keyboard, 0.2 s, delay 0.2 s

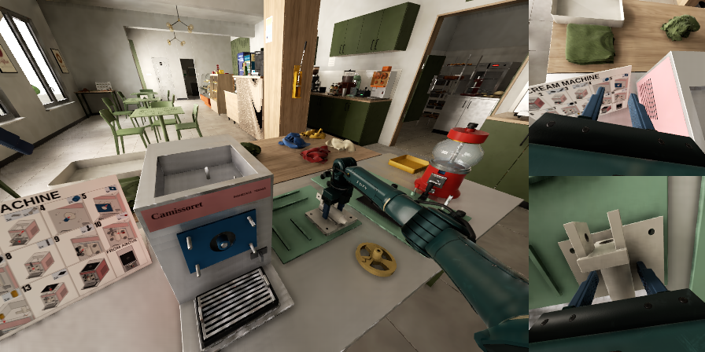R 275 484 541, 0 100 0, 89 0 46, 68. L -471 117 303, -13 77 63, 98 0 20, 43. Base. Camera 529, 0 50 86, 100 0 0

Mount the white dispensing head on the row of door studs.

R> x34
